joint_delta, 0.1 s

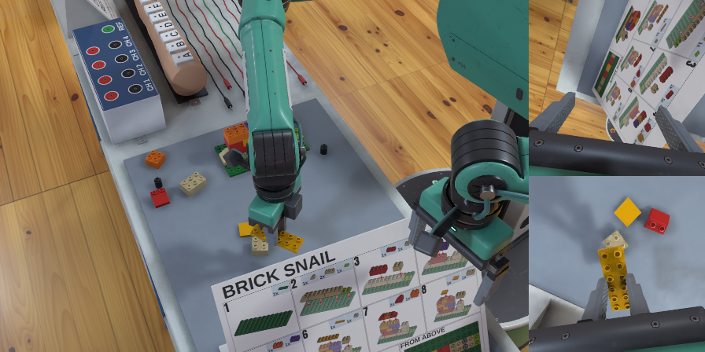R joints 98 11 -107 72 -78 78 -58, 674 -6 99, 0 0 -100, -89 -45 0, 25. L joints 112 49 -96 94 105 -100 45, 602 298 297, 1 0 -100, 0 -100 0, 110. Torso joints 534. Base. Camera 1057 545 1020, -36 -55 -75, -81 58 -3

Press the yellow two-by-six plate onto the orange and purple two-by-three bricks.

R523579493594499498408475 L500500500500500499499500 B500500500
